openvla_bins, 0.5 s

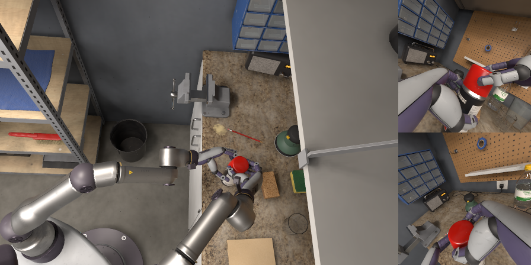R 146 122 1186, -39 -40 83, 92 -20 33, 58, tips 17 14 137, 26 87 138, 6 89 138, -15 83 134. L 127 146 1253, 71 66 26, -63 75 -20, 60, tips 18 -14 137, 26 -92 138, 6 -89 138, -15 -83 134. Camera 2274, 10 -40 -91

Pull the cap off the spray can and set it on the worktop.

128 128 128 126 123 130 104 128 128 128 128 128 128 128 128 128 128 128 128 128 128 128 128 128 128 108 127 128 128 128 128 128 128 128 128 129 130 127
